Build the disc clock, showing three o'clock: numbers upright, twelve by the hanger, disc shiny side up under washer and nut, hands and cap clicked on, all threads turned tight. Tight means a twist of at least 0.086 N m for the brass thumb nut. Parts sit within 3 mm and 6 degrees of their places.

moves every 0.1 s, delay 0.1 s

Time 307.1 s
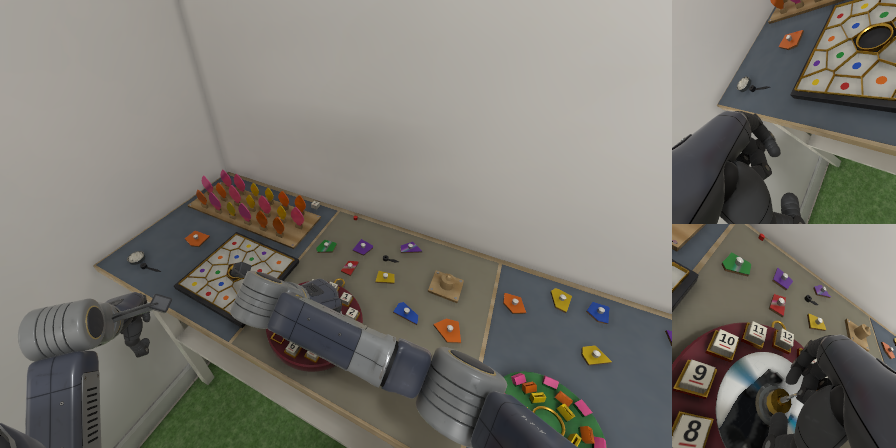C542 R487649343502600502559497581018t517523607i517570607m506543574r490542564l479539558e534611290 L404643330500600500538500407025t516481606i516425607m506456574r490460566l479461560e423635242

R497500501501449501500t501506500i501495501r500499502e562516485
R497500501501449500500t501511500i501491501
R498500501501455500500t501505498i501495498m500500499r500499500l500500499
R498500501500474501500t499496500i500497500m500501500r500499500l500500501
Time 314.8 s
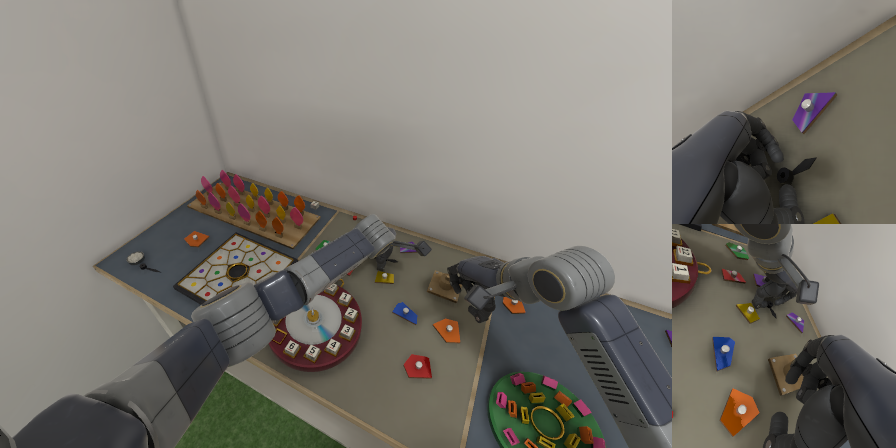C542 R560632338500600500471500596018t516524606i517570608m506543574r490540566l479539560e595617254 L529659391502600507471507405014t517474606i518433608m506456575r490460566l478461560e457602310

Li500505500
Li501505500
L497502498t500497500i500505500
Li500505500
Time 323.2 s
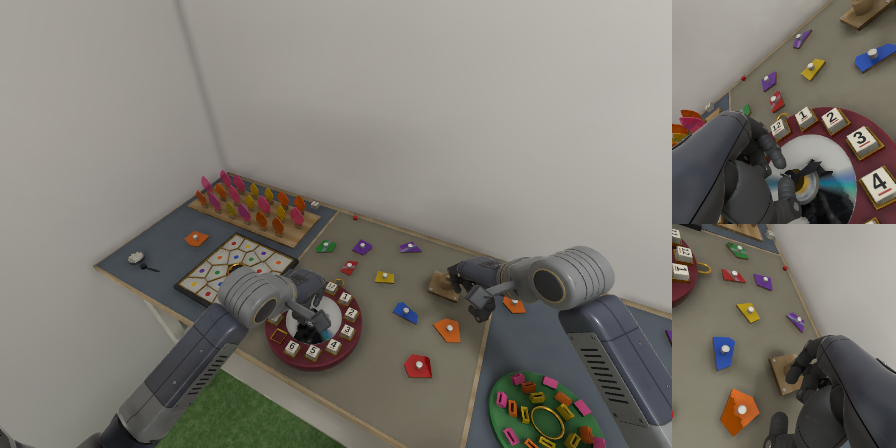C542 R560632338500600500471500596018t516524606i517570608m506543574r490540566l479539560e595617254 L485645344503600506454507412002t518466606i518441608m506456574r490460566l478461559e416630269

Lt500499500
Lt500497500
Lt500500499i500503499
Lt500498500i500501500
Lt500499499i500502499
Lt501496498i501504498m500500497r500500497l501499498
Lt500499500i500499500m500501500r500501500l501500500
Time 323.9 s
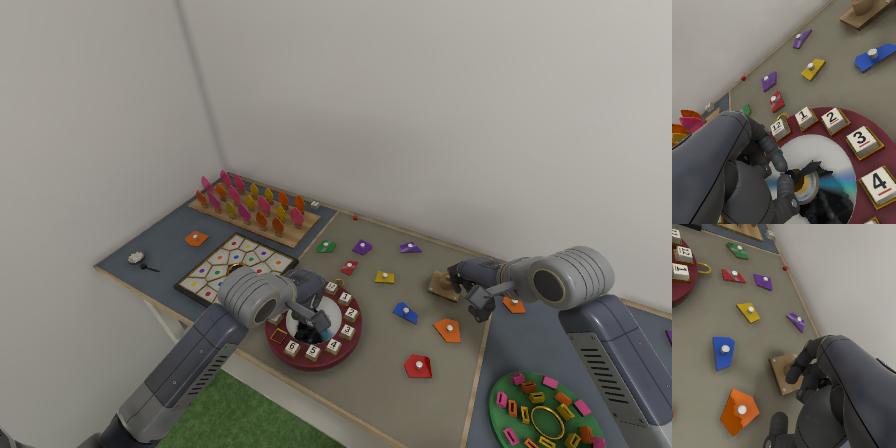C542 R560632338500600500471500596018t516524606i517570608m506543574r490540566l479539560e595617254 L485645344503600506454507412000t518464606i519445608m506456574r490460566l478461559e416630269

Lm500500501r500500501
L497503499
L497504499t500499500l500500501
L497505499
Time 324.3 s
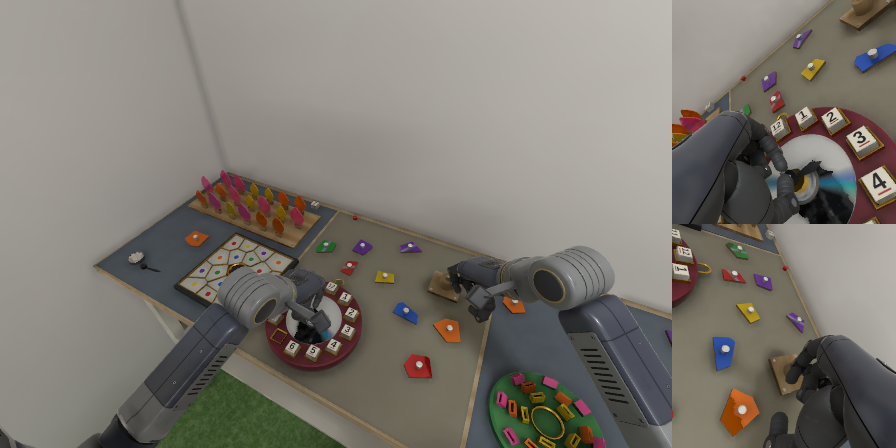C542 R560632338500600500471500596018t516524606i517570608m506543574r490540566l479539560e595617254 L485645344503600506454507412000t518463606i519444607m507456574r490460566l479461559e416630268

L498505499
Lt500499500
hold
hold
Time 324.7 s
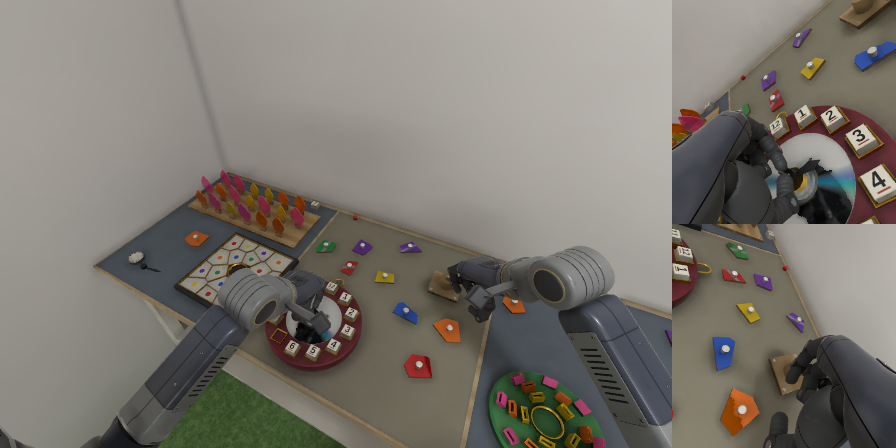C542 R560632339500600500471500596018t516524606i517570608m506543574r490540566l479539560e595617254 L485646344503600506454507412000t517463606i519444607m507456574r490460566l479461560e416630268

L498506499t500499501
L498509499
L498512499
L498514500
L498514500t500498499i500503499m500500499r500500499l500500499
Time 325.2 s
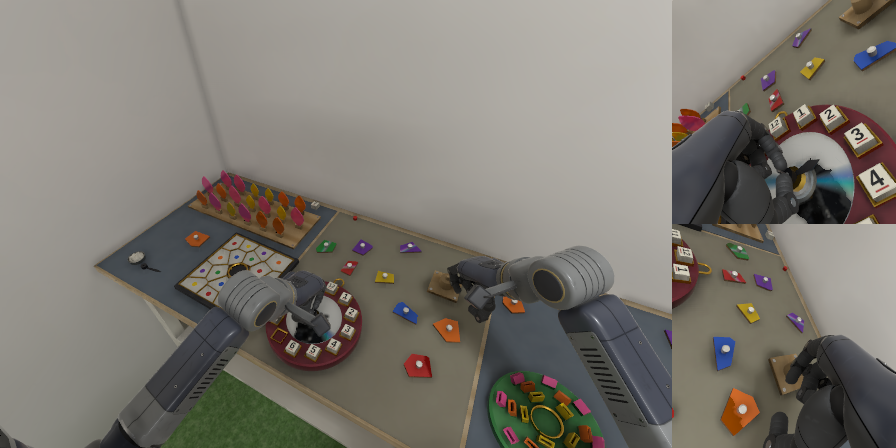C542 R560632339500600500471500596018t516524606i517570608m506543574r490540566l479539560e595617255 L485647344504600507454508412000t517462605i519443607m506456574r490460566l479461560e416630268

L498513500t501494498i501506498m500500497r500500497l500500497
L498508500t502491496i502509496l501500497
L498503500m500500497r500500497
L498499500m500500497r500500497l501499497
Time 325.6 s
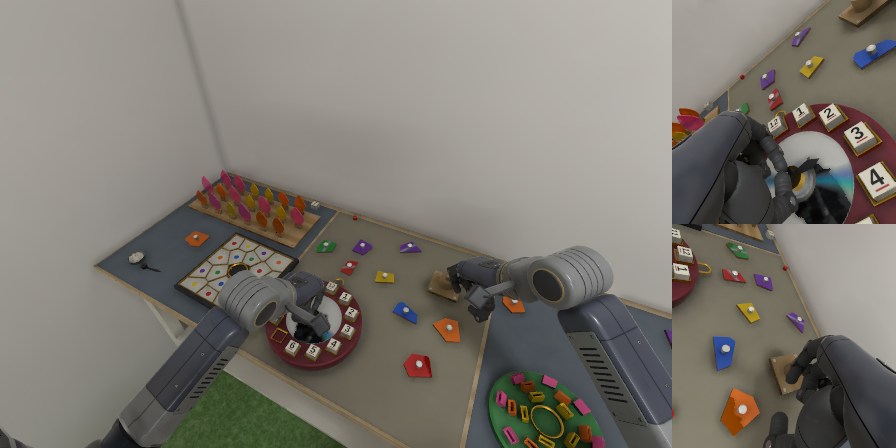C542 R560632339500600500471500596018t516524606i517570608m506543574r490540566l479539560e595617255 L485647344503600507454507412000t518461603i520447605m507456572r490460564l479461557e416630267

L499496499t501494498i500504498m500500498r500500498l500500498e499493519
L499496499t500498499i500501499m500500501r500500501l500500501e499493518
Lt500501499i500499500e502495515
L498499499t500502500i500497500
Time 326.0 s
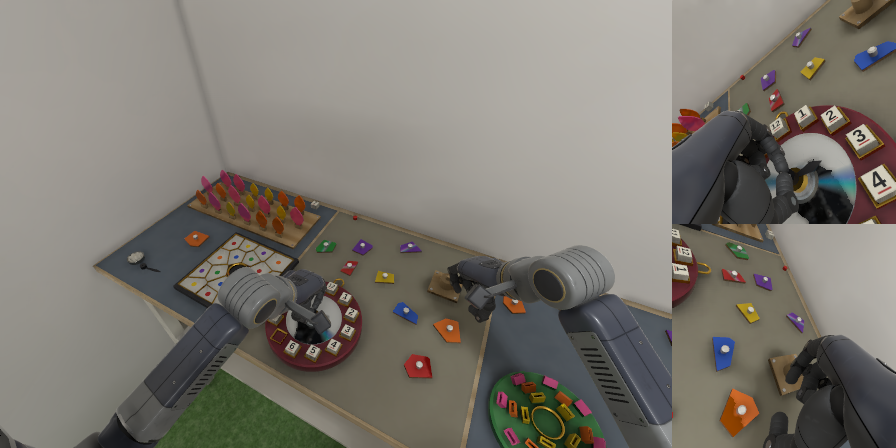C542 R560632338500600500471500596018t516524606i517570608m506543574r490540566l479539560e595617254 L485646344503600506454507412000t518462605i520448606m507456570r490460562l479461556e415629268

Lt500503500i500496500
Lt500504500i499495500
Lt500506500i499493501m500500502r500500501l500500501
Lt500504501i498493502r500500502l500500502
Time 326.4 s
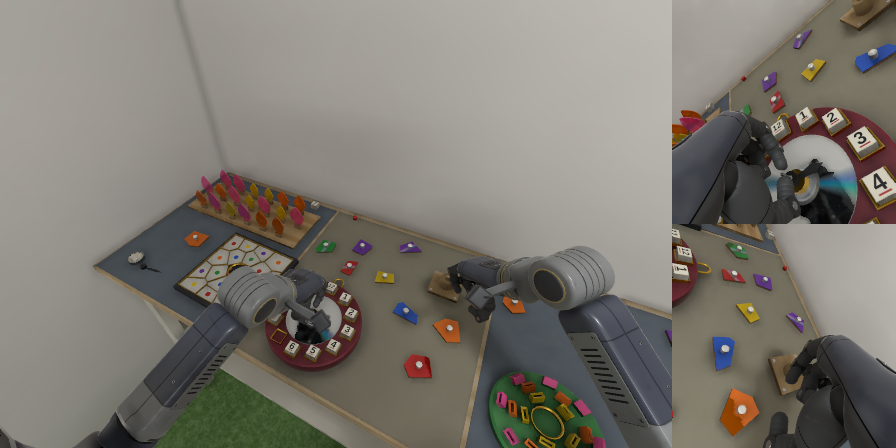C542 R560632338500600500471500596018t516524606i517570608m506543574r490540566l479539560e595617254 L485645344503600506454507412002t518466605i520443606m507456571r490460563l479461557e415629269

Lm500500502
Lt500501501
Lm500500501r500500501l500500501
L498506498
